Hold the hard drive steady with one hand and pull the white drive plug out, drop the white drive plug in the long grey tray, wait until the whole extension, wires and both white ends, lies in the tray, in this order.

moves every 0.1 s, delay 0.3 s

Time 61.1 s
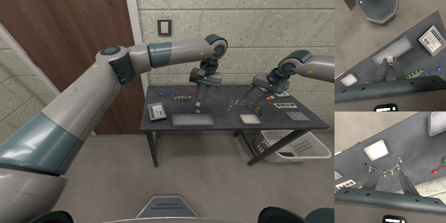C547 R623610377505594534414487549063e656536278 L542602358500600500410500543022e460542337

L499497494500517500500
L499497494500515500500
L499498495500513500500
L499498496500510500500
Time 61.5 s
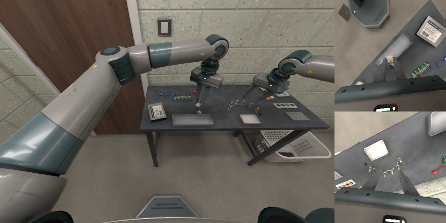C547 R623610377505594534414487549063e656536278 L542602357500600500422500562022e460542336

L499499497500507500500
L499499497500505500500
hold
hold
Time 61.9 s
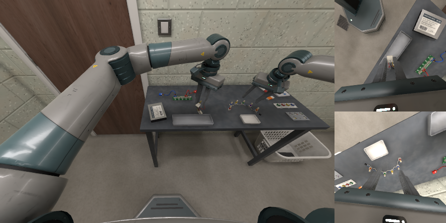C547 R623610377505594534414487549063e656536278 L542601355499600500434500575022e460542336

hold
hold
hold
hold
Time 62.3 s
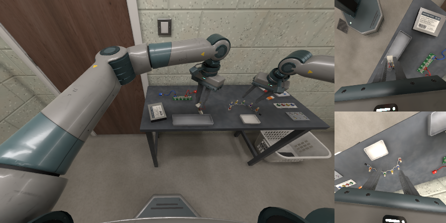C547 R623610377505594534414487549063e656536278 L542601355499600500437500578022e460542336

hold
hold
hold
hold
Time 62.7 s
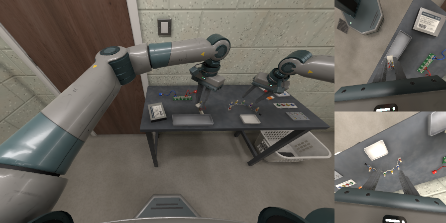C547 R623610377505594534414487549063e656536278 L542601355499600500437500578022e460542336

hold
hold
hold
hold
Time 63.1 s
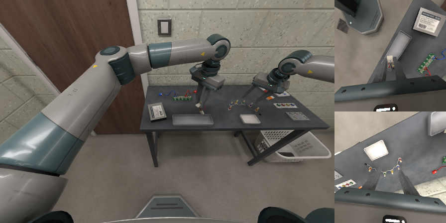C547 R623610377505594534414487549063e656536278 L542601355499600500437500578022e460542336

hold
L499496499
L499493500
L499487501
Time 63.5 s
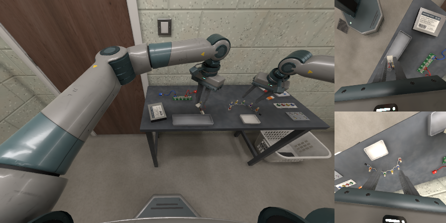C547 R623610377505594534414487549063e656536278 L542601355499600500437500578022e460542336

L499484501
L499484501
L499488500
L499493500
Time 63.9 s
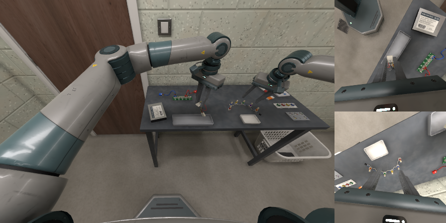C547 R623610377505594534414487549063e656536278 L542599355499600500437500578022e460541336

hold
hold
hold
hold
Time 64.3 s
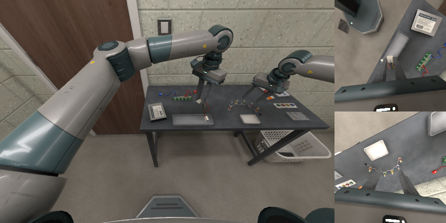C547 R623610377505594534414487549063e656536278 L542595356499600500437500578022e460538336

hold
hold
hold
hold
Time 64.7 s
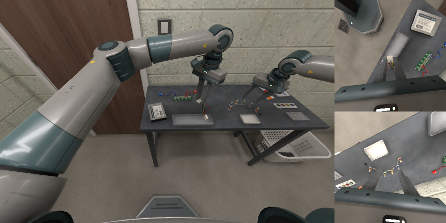C547 R623610377505594534414487549063e656536278 L543595356499600500437500578022e461538336

hold
hold
hold
hold
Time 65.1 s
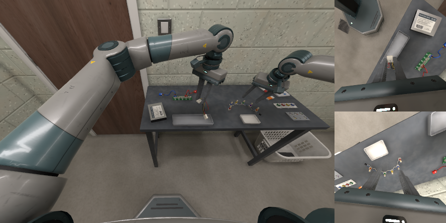C547 R623610377505594534414487549063e656536278 L543595356499600500437500578022e461538336

hold
hold
hold
hold
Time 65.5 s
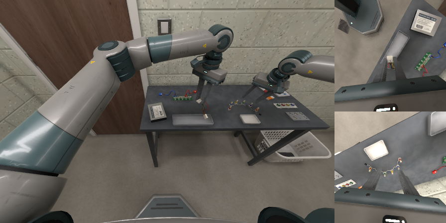C547 R623610377505594534414487549063e656536278 L543595356499600500437500578022e461538336

hold
hold
hold
L499502499
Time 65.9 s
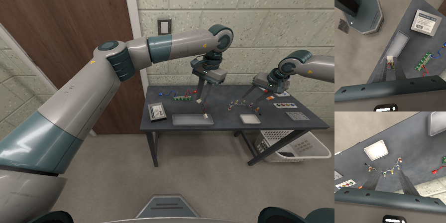C547 R623610377505594534414487549063e656536278 L543595356499600500437500578022e461538336

L499507499
L499516499
L499524500
L497531501
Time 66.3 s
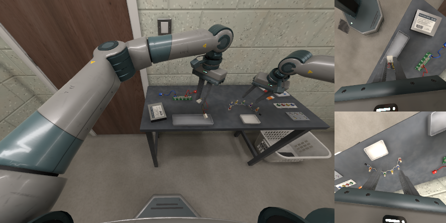C547 R623610377505594534414487549063e656536278 L543595356499600500437500578022e461538336

L495533501501500499500
L489533502501501499500
L483533502501502499500
L476533503500503500500
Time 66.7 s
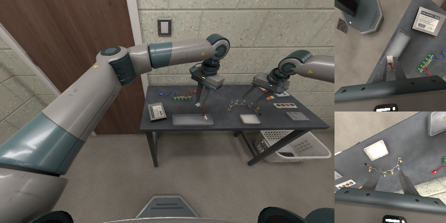C547 R623610377505594534414487549063e656536278 L542603356499600500437500578022e460543337

L474533503500503500500
L472533504500503500500
L473532503500503500500
L473530503500504500500
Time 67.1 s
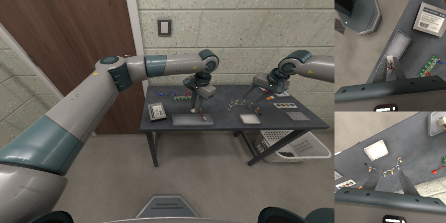C547 R623610377505594534414487549063e657536278 L536617357500600501439500579022e452552338

L474528503500504500500
L476526502500504500500
L479523502500503500500
L484521500
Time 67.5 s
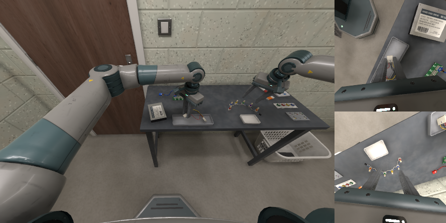C547 R624610377505594534414487549063e657536278 L528627359500600501442500581022e445558339

L489519500500501500500
L493516499
L496512499
L498507499
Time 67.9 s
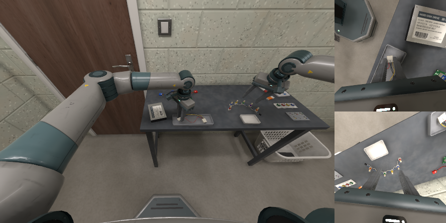C547 R624610377505594534414487549063e657536278 L520637360500600500445500584022e438564338

hold
hold
L499499499
hold
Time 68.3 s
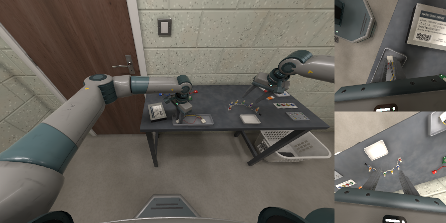C547 R624610377505594534414487549063e657536278 L519642360500600500445500584022e437566338

L499499499500500500515
L499499499500500500509
hold
hold
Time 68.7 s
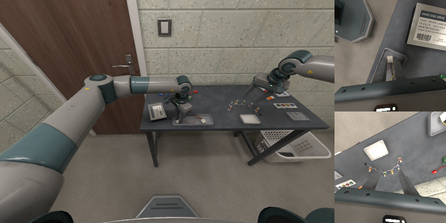C547 R624610377505594534414487549063e657536278 L519642360500600500445500584022e437566338

L499498499
L499494499
L499489499
L500480499
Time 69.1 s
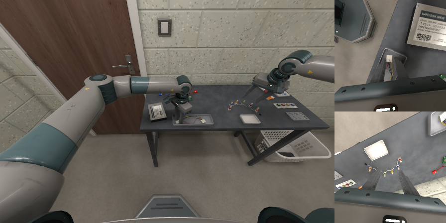C547 R624610377505594534414487549063e657536278 L519642360500600500445500584031e437566338

L501472500500500500514
L504465503
L508462508500500500540
L514460514500500500540
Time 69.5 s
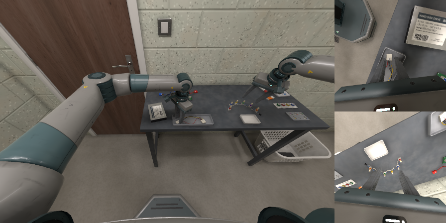C547 R624610377505594534414487549063e657536278 L519637360500600500445500584035e437564338

L517459518500500500540
L519462518500500500533
L516467516500500500540
L512476511500500500514
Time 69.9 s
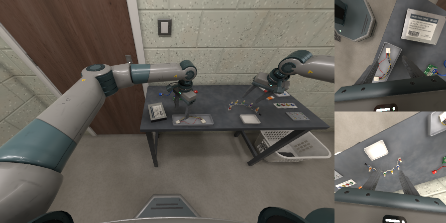C547 R624610377505594534414487549063e657536278 L523624364500600500445500584085e440557339

L507484507
L503492503
hold
hold
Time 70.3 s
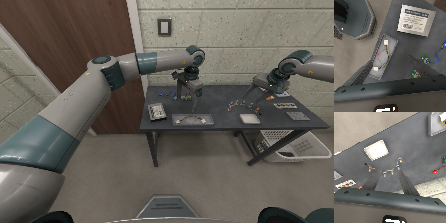C547 R623610377505594534414487549063e656536278 L528613369500600499445500584128e448549339

hold
hold
hold
hold
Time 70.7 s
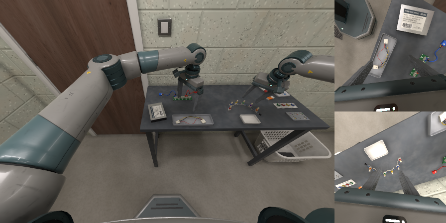C547 R623610377505594534414487549063e657536278 L529612370500600500445500584128e450548338

hold
hold
hold
hold
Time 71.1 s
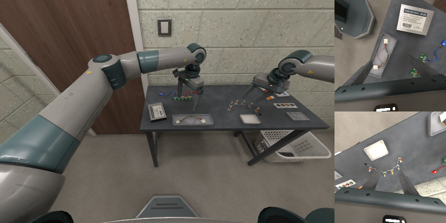C547 R623610377505594534414487549063e657536278 L529612370500600500445500584128e450548338

hold
hold
hold
hold
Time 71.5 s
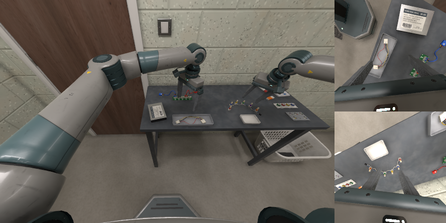C547 R624610377505594534414487549063e657536278 L529612370500600500445500584128e450548338

hold
hold
hold
hold
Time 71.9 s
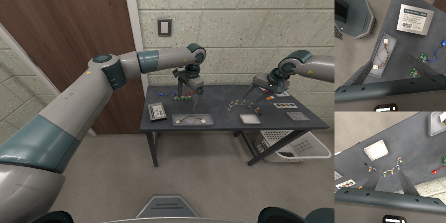C547 R624610377505594534414487549063e657536278 L529612370500600500445500584128e450548338

hold
hold
hold
hold
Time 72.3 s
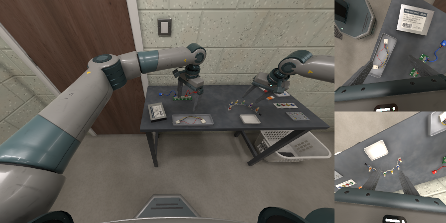C547 R624610377505594534414487549063e657536278 L529612370500600500445500584128e450548338

hold
hold
hold
hold
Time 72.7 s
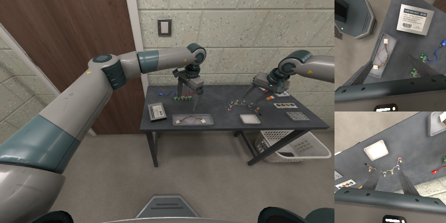C547 R624610377505594534414487549063e657536278 L529612370500600500445500584128e450548338

hold
